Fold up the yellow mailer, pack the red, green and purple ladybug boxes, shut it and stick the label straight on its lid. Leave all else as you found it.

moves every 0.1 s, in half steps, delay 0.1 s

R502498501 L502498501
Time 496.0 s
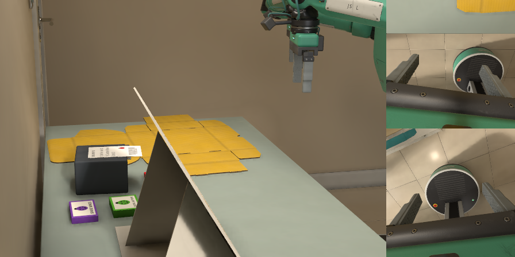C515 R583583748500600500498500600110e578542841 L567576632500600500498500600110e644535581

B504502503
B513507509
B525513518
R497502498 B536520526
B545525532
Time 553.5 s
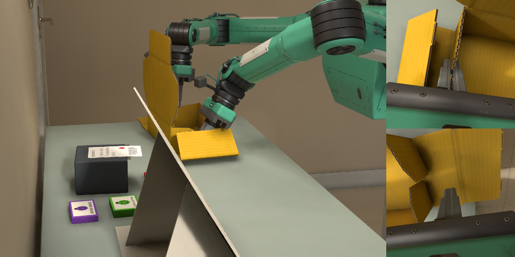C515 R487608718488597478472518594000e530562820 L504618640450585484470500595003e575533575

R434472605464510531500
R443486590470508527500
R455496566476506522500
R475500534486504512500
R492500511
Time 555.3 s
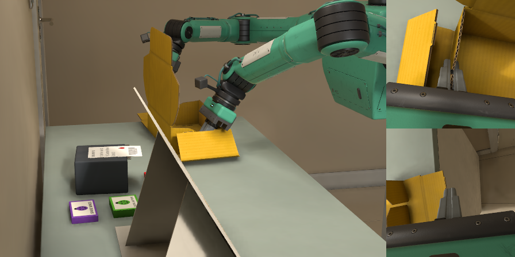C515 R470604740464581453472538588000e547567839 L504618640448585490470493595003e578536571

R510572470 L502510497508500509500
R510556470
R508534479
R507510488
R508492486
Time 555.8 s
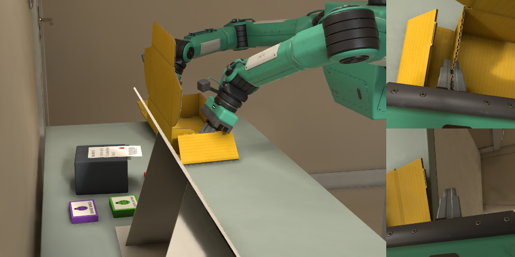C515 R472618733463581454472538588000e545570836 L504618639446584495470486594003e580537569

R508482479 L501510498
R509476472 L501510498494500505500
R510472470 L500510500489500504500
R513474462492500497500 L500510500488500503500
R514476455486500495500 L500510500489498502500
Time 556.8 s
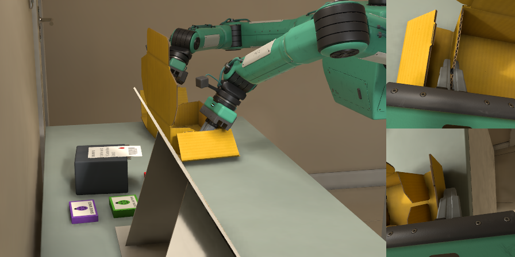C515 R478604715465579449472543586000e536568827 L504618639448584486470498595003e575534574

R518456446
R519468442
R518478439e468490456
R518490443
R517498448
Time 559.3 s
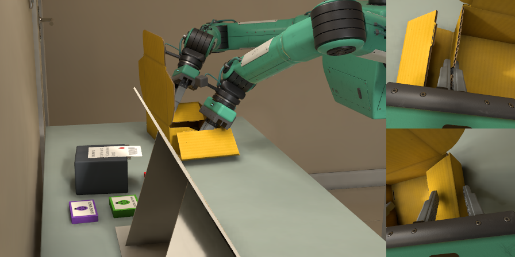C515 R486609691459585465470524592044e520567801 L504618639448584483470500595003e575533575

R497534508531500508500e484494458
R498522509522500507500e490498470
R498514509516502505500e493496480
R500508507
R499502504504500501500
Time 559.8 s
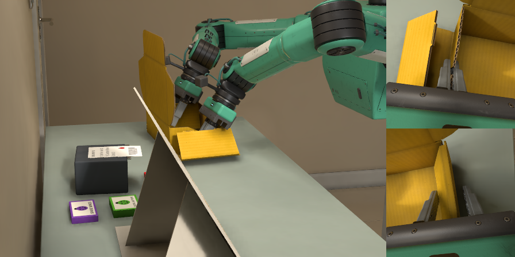C515 R485616692454587485470501595044e517565794 L504618639448584484470500595003e575533575

hold
hold
R498498503500500500460
R496498505500500500460
R496498509500502500461
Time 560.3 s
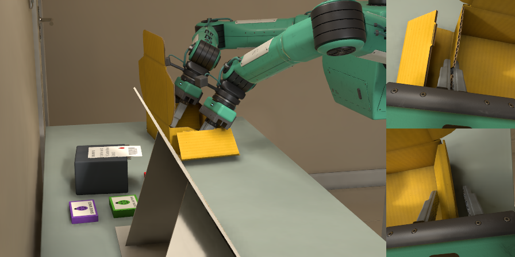C515 R486616692454587484469501595029e518565794 L504618640449584484469500595003e574533575

R493502512
L502514497
hold
hold
R498500499502500501497
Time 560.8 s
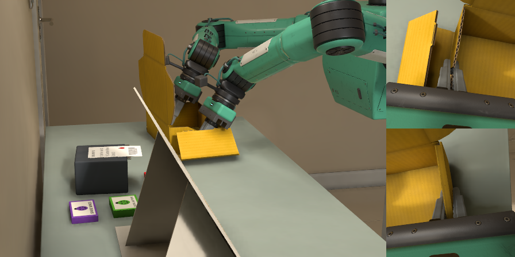C515 R485616694454587484469501595009e518565795 L504618640449584483469500595003e574533575

hold
R500504500
R500508500502502501506
R500514500
R500520500
R500530500
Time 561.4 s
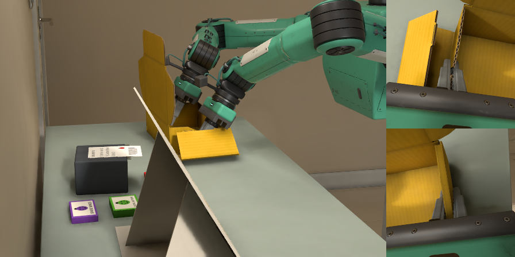C515 R485617694454587485469500595010e518566795 L504618640449584483469500595003e574533576

R500536500
R500540500
R498546499
R497546500
R496540499
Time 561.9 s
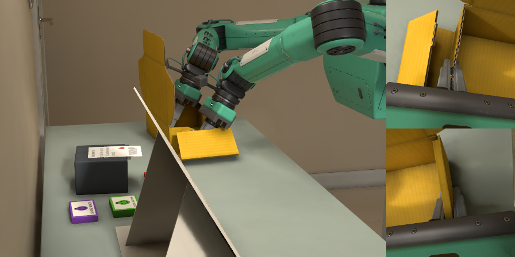C515 R485618694456589485469500595010e518567794 L504618640449584483469500595003e574534576

R496522499
R496504499
R496500499
Re500498500
hold
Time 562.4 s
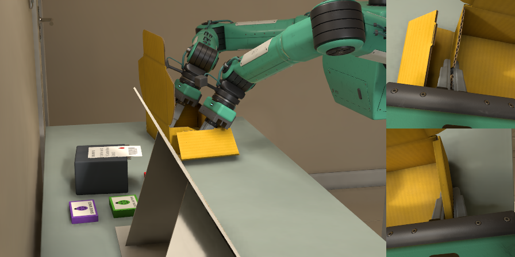C515 R485618694455588485469500595010e518567795 L504618640449584483469500595003e574534575

hold
R501500498500500500500 L501500498500500500500
hold
hold
hold
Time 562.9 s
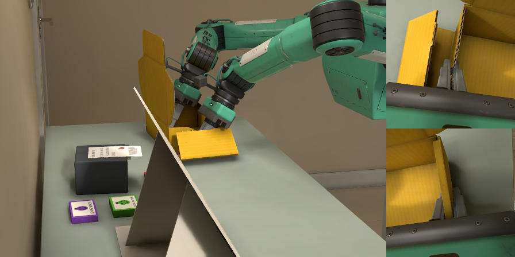C515 R485618694456589485469501595010e518566795 L503618640449584483469500595003e574533575

R503498500500500500500 L503498500
hold
hold
R502498501 L502498501
L502498501500500500517
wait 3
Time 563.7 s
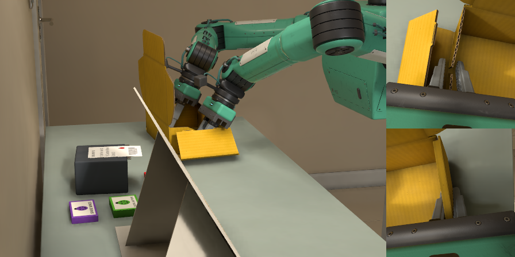C515 R485618694457589485469501595009e518566795 L503617640449585483469500595020e574533575

hold
R500502500500500503500 L503490502500502503500
R500506500500502507500 L508472503499502504500
L510446503
L510422503e521460496
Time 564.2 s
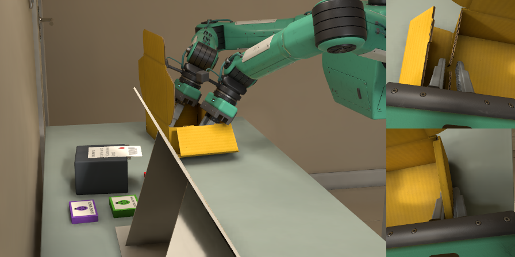C515 R485618694455588485469500595009e518566795 L505609640448584483470500595020e576530574

L509404502e527448498
L506396499e530448497
L506398479501500498500e543460482
L511408448507500498500e564474461
R500508500 L517440418512498497500
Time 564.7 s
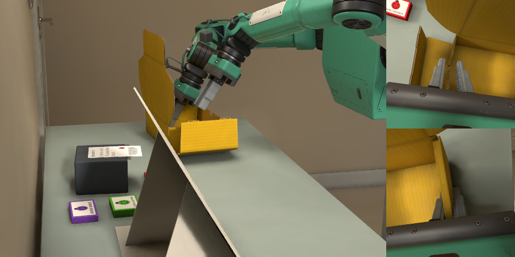C515 R485618694456588485469500595009e518566795 L507586635448584485470499595020e588518570

L522480397515498496500
L519532402517500498500
L515574424517500498500e558566446
L509590454513500500500e531554468
L503584482509500502500e506542485
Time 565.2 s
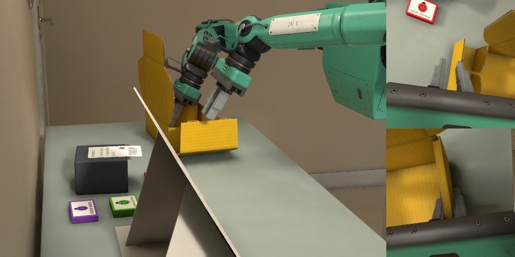C515 R485618694456588485469500595009e518567795 L511598613450587498470484594020e606531554

L502556501
L502524504
hold
hold
hold
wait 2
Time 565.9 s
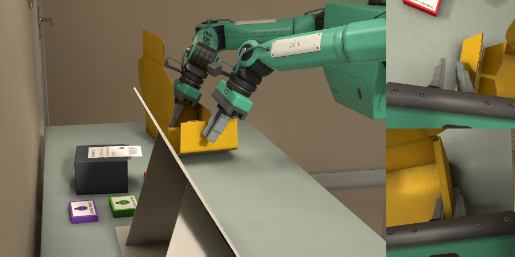C515 R485618694455588485469500595009e518566795 L511603614450586499470483594020e606535553

L502496501
hold
hold
L500502500503500500500
L497522498512502497500
L492544497522504494500
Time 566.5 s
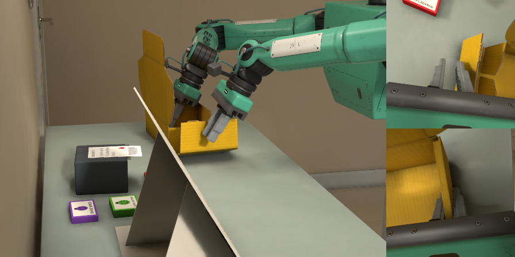C515 R485618694455588485469500595009e518566795 L510606613451587505470478593020e607536553

L494556498526504489500
L496554505523504490500
L496540515516504492500e485518504
L497524520510504497500
L494500525
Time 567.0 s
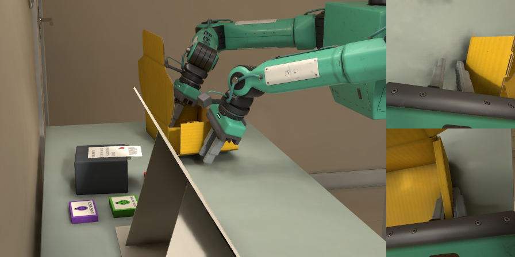C515 R485618694455588485469500595009e518567795 L509616616457588520471466590020e605543552

L493482530500498503500
L490470537500498507500
L489470544500498510500
L486472545503496512500
L488470543505496514500e487488508
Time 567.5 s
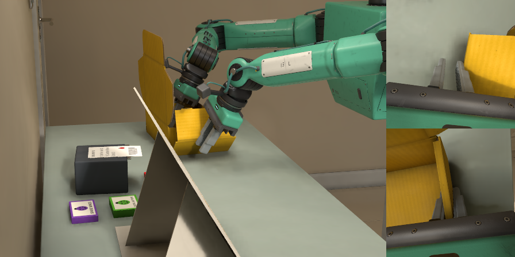C515 R485618694455588485470500595009e518567795 L506609625450584520472462588020e601541554

L490476537508496513500
L490484533510496513500
L494492525513496512500
L497500518514498511500
L499510512510500507500
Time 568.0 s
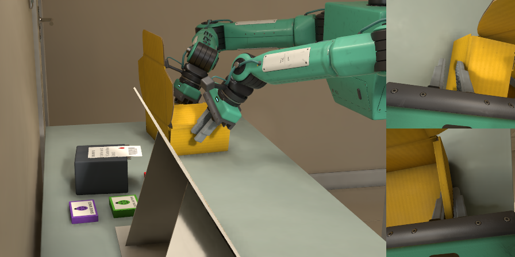C515 R485618694455588485470500595009e518567795 L504607632441576526474451583020e601543554

L500518507
L502514504
hold
hold
L500500503
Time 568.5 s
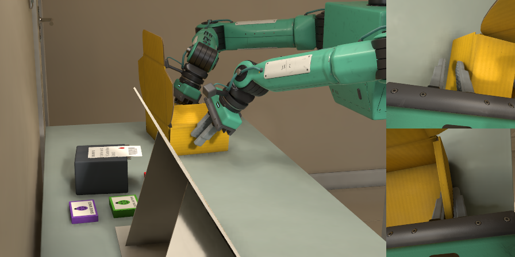C515 R485618694455588485470500595009e518567795 L504609632440576527474450583020e601545554

L500498503
L500488503
L500476503
L500466503
L499466502e500480503
L499468502
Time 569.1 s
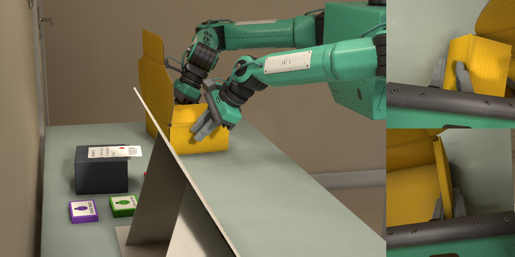C515 R485618694455588485469500595009e518567795 L504605633440576527474450583019e601542554

L500472507
L496482519
L492494527
L494500521
hold
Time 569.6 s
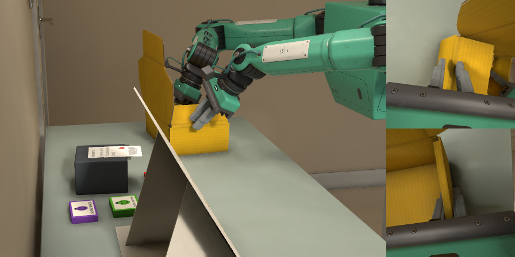C515 R485618694455588485470500595009e518567795 L502600636440576527474450583020e598540556

hold
hold
L498500513494500498524
L493500522491500496500
L491506528488500496500
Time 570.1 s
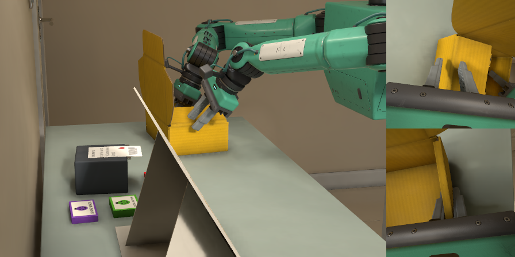C515 R485618694455588485470500595009e518567795 L501600639442578524473454585044e595538558

L493516522488500496500
L496528515482500494500e460484530
L500538507473500492500
L499544504466500489500
L502544501462500487500
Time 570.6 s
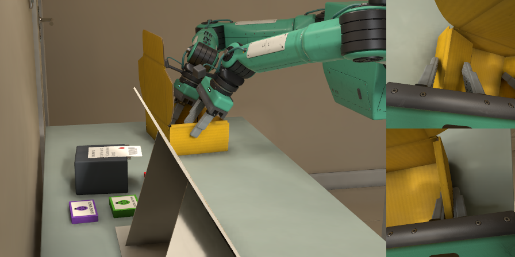C515 R485618694455588485470500595009e518567795 L500609642448585505471477593044e583535567

L502538497466498489500
L503530492472498491500
L504522491478500493500
L503514492484500495500e479490524
L502506494492500497500
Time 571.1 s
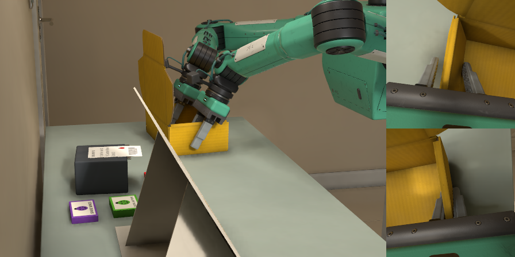C515 R485618694455588485470500595009e518567795 L501616641453587486469499595044e574532576

L501500498497500498500
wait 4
L503502500
hold
hold
L502500497500500500460
L502498494500500500460
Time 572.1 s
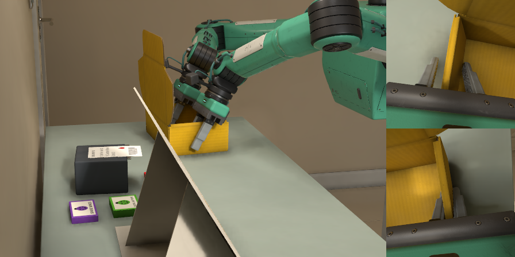C515 R485618694455588485470500595009e518567795 L501616640454588485469500595044e574532577

L503498492500500500460
L502498494499500502480
hold
hold
hold
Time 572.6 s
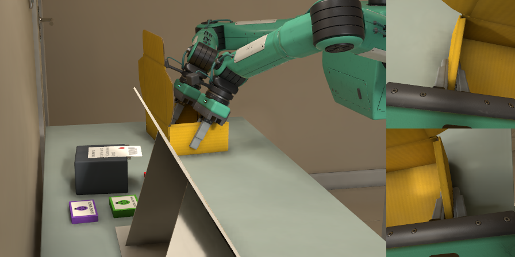C515 R485618694455588485470500595009e518567795 L501616639454588485470500595009e574532576

hold
L500496500500500500506
hold
L500500500
L500504500500498503500
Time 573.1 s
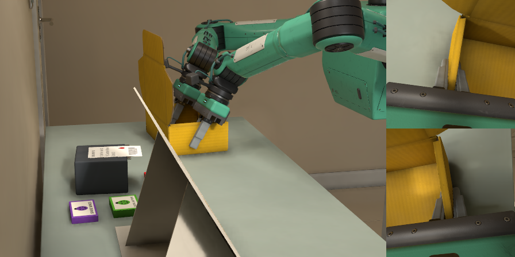C515 R485618694455588485470500595009e518567795 L501616639454588485470500595009e574532576

L500510500
L500516500
L500526500
L501536498
L501544498
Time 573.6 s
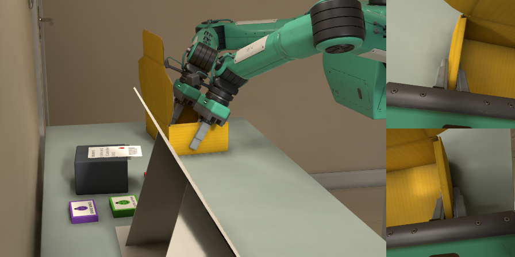C515 R485618694455588486470500595009e518567794 L501617639453587485469500595010e574533576

L500550500
L498546499498500503506
L498542499
L497522498e496508502
L497504498e499498502
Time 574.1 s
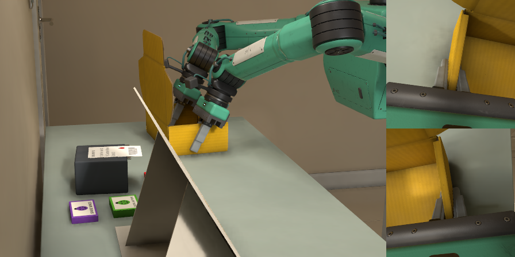C515 R485618694455588486470500595009e518567794 L502618639457589486469500595010e574533576

L497500498e500498500
L497500498
hold
L498502499499500504500
hold
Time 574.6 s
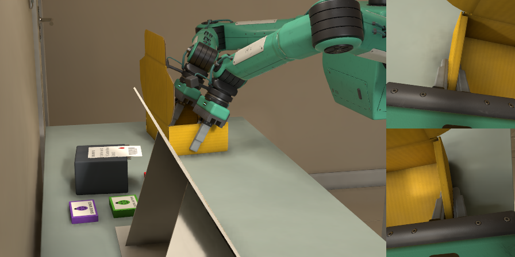C515 R485618694455588486470500595009e518567795 L501618639455588486469500595010e574533576

R500498500500500500500 L502498501500500500500
hold
hold
R504500501
R504500501500500500540 L503500500499500502540
